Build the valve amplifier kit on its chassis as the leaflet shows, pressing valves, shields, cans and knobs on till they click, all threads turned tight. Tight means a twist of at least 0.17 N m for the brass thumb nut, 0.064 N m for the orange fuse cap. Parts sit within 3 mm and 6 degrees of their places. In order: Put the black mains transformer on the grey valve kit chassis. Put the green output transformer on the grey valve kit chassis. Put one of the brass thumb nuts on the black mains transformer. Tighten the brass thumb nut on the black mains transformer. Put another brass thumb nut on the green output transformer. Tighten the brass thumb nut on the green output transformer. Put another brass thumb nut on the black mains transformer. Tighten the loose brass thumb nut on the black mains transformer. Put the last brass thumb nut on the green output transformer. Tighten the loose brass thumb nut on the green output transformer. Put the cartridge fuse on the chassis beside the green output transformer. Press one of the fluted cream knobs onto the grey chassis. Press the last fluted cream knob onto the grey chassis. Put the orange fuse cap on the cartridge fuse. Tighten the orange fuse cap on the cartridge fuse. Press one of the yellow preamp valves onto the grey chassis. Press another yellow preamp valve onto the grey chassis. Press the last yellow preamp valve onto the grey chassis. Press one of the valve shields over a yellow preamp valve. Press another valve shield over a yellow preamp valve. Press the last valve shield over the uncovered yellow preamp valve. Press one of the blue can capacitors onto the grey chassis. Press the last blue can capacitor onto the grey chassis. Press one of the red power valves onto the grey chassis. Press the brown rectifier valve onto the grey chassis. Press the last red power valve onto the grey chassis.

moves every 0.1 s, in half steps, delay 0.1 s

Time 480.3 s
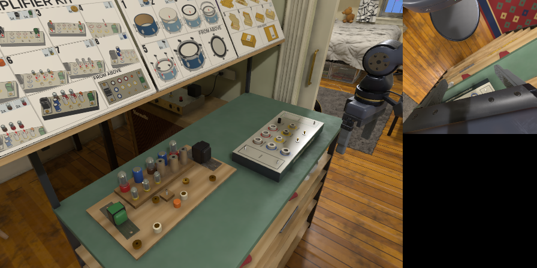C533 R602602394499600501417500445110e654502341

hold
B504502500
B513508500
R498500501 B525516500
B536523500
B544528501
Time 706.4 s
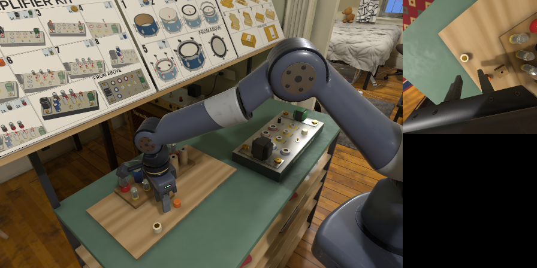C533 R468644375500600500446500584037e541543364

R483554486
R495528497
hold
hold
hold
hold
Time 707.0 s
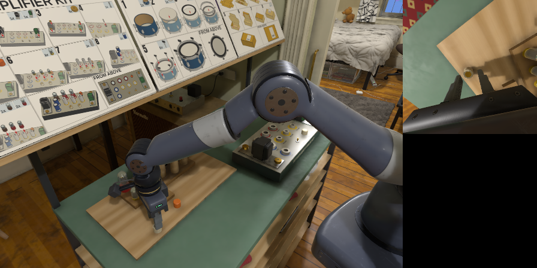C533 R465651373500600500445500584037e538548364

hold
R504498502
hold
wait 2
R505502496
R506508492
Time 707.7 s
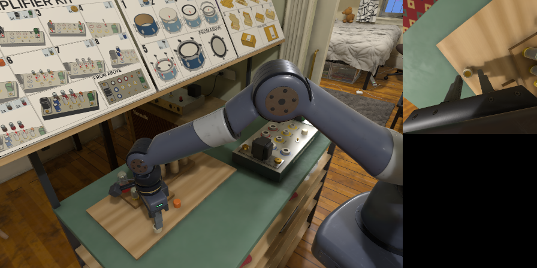C533 R466651373499600500446500584037e538548364

R505524493
R503538497
R503528500
R503508500500500500500
R503498500
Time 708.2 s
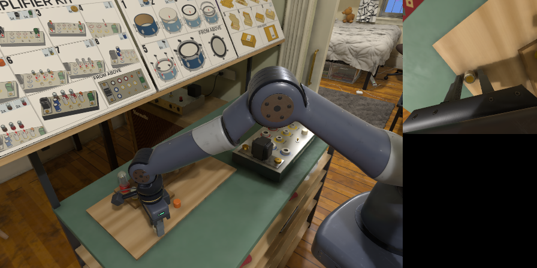C533 R466658372500600500446500584037e536551363

hold
R502498499500500500475
hold
R503498500
hold
R501496502
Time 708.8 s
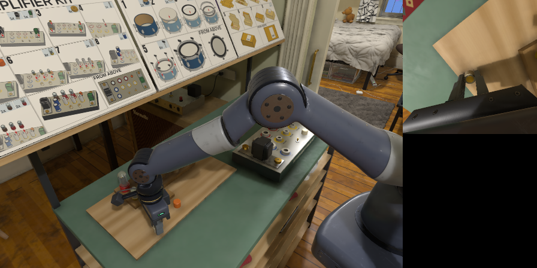C533 R466658372500600500445500584024e536551363

R500488500
R503480500
R503474500
R503474500
R502482499
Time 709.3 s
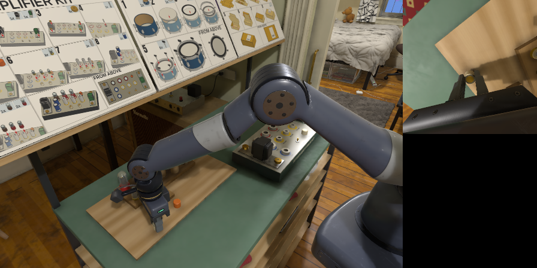C533 R466654372500600500445500584023e537549363

hold
hold
hold
R522486508
R547474516
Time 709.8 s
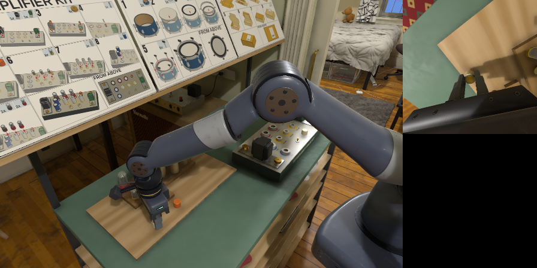C533 R467652372500600500445500584023e538548363

R580464527
R606464537
R621464545498500501500
R623468548
R622470552
